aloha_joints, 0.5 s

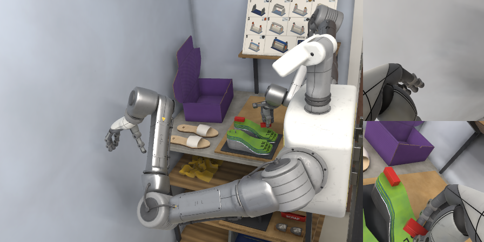R joints -11 113 -49 142 16 -64 148, 323 -552 117, 0 0 -100, 41 -91 0, 13, tips 16 36 134, 24 66 135, 7 65 136, -11 60 131. L joints 63 18 -33 105 29 -116 57, 674 36 354, 0 0 -100, -100 0 0, 104, tips 9 10 133, 25 -112 135, 6 -113 135, -11 -113 131. Torso joints 789. Base. Camera -33 951 1119, 40 -75 -52, -91 -38 -14
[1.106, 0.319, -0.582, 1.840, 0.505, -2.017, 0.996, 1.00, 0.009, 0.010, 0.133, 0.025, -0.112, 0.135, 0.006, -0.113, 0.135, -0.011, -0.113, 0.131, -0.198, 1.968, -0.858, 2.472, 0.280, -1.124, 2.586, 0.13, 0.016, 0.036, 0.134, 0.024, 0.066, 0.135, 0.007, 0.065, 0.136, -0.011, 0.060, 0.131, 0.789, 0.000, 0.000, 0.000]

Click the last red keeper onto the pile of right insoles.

[1.107, 0.319, -0.580, 1.840, 0.506, -2.017, 0.995, 1.00, 0.009, 0.010, 0.133, 0.025, -0.112, 0.135, 0.006, -0.113, 0.135, -0.011, -0.113, 0.131, 0.270, 1.487, -0.719, 2.406, 0.786, -1.842, 2.492, 0.00, 0.017, 0.048, 0.130, 0.023, 0.059, 0.133, 0.006, 0.060, 0.134, -0.011, 0.060, 0.131, 0.788, 0.000, 0.000, 0.000]
